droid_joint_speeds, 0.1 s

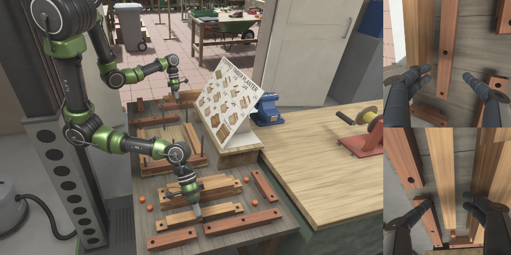R joints 28 -14 105 -33 -64 -106, 382 -428 891, 21 0 -98, 0 100 0, 60, tips 0 -39 146, 12 37 147, -12 38 147. L joints 22 1 97 24 -102 70, 465 365 920, 9 29 -95, 0 -96 -29, 60, tips 0 39 145, 12 -38 147, -12 -38 146. Torso joints 775. Base. Camera 230 -921 1626, 21 78 -59, 97 -25 1

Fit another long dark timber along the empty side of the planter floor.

[0.00, 0.00, 0.00, 0.00, 0.00, 0.00, 0.52, 0.000, 0.000, 0.000, 0.000, 0.000, 0.000, 0.000, 0.000, 0.000, 0.10, 0.08, -0.22, 0.01, 0.07, -0.12, 0.52, 0.000, 0.000, 0.000, 0.000, 0.000, 0.000, 0.000, 0.000, 0.000, 0.000, 0.000, 0.000, 0.00]
